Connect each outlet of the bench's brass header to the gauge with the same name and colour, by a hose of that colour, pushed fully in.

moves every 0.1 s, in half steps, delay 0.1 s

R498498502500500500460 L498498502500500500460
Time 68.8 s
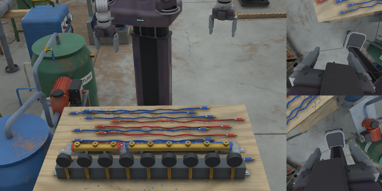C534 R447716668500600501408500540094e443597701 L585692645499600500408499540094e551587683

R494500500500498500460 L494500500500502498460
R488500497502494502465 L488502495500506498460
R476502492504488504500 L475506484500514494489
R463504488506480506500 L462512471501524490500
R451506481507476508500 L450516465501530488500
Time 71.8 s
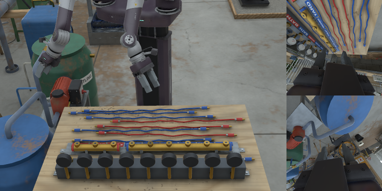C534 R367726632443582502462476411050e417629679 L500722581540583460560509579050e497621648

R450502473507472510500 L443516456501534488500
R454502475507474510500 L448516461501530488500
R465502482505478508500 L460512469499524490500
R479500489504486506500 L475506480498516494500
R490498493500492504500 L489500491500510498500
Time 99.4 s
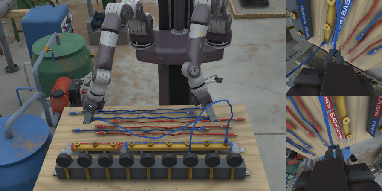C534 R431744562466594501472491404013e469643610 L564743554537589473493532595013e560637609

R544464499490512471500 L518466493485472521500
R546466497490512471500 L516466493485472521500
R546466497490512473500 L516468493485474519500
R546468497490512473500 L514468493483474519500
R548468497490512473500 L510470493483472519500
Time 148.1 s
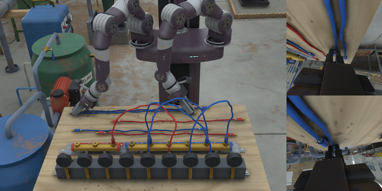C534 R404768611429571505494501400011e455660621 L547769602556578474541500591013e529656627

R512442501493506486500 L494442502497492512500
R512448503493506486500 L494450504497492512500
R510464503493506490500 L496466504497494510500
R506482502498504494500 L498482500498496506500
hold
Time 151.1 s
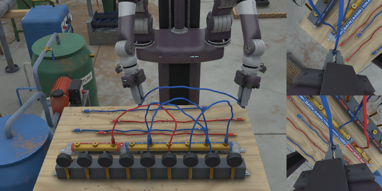C534 R491724563521594474439492421011e485619625 L591725551482595476454514588013e593623616

R602484470491508484500 L534484470491488517500
R598488470491508482500 L528486466489488517500
R588496471491506482500 L516494463489488519500
R572512472491506484500 L495506452489488521500
R557528473491508484500 L475518441487488521500
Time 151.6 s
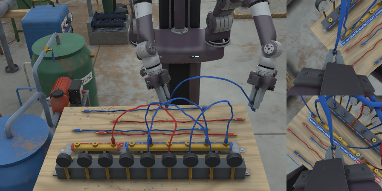C534 R517721553531588465433495426011e495621623 L599722541470589465442512580013e601627613

R542542469489508485500 L454528433487488521500
R530550470489506485500 L442532429487486521500
R524554473489506485500e510554463 L438536426485486523500
R522556473489508487500e510560467 L436536426485488523500e494538474
R524556473489508487500 L436538428485488523500
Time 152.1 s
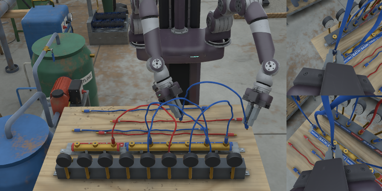C534 R529735544541579454427498432011e500636613 L585731520457575451429506571013e599643599

R523554475489508487500 L440538429487488521500
R517550481491506488500 L451536443489490517500
R511544487494504492500 L464532460491494513500
R508532494496502494500 L475524477494496508500
R504520498 L485516491
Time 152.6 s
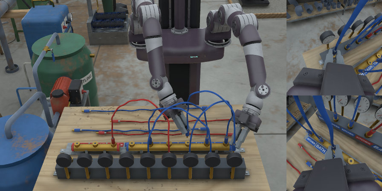C534 R534748538545572447423500436011e502649609 L573741505450564441423500564013e596658592

R500510502 L492508498
R500502502
hold
L498498504
hold
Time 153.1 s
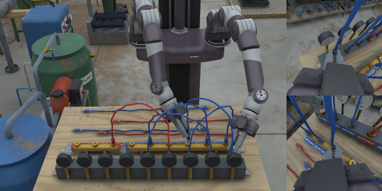C534 R535751537545571446423501436011e502652608 L572743504450563440423500564013e595661591

hold
hold
hold
R498498504
R496500504 L496498504
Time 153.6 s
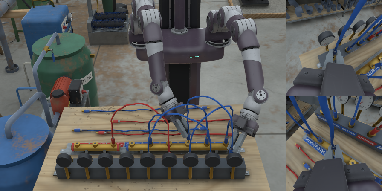C534 R535751537545571446423501436011e502652608 L572744504450563440423500564013e595661591

hold
hold
hold
R498502506498500498500 L500504508498500502500
R499506510 L503510512
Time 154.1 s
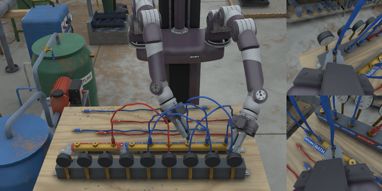C534 R534751538546571446423501436011e502652608 L571744504450562440423500564013e594661591

R498508508498500500500 L503510510498498502500
R498508504 L500510506
R498510502 L498510502
R498510502 L498508502
R500508502 L498508502
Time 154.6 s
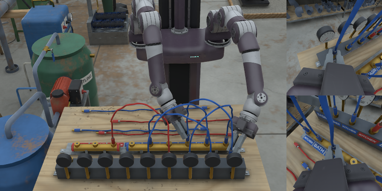C534 R534754539546570445423500436011e502655608 L572747505450561439422499563013e595663591

R498508502 L500512502
R498508500
hold
hold
L498508502
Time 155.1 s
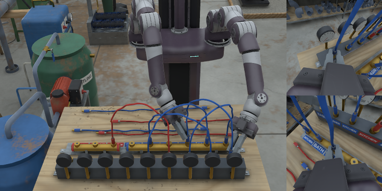C534 R534755539546569445423500436011e501656607 L572747505449560438423499563013e595664591

L498502502502500498500
L498496502500500500500
L498488502
L498482502
L498484502498500502500
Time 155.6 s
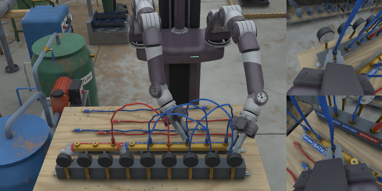C534 R534755539546570445423500436011e501656607 L572746505449560438422499563013e595663591

hold
L500496502
hold
hold
R498504502500500500500
hold
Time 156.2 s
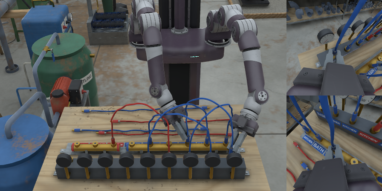C534 R534755539547569445423500436011e501656607 L572744506448559438422499563013e595662592

hold
L500502502500500496500
L502504502502502494500
L502506502
L500508500
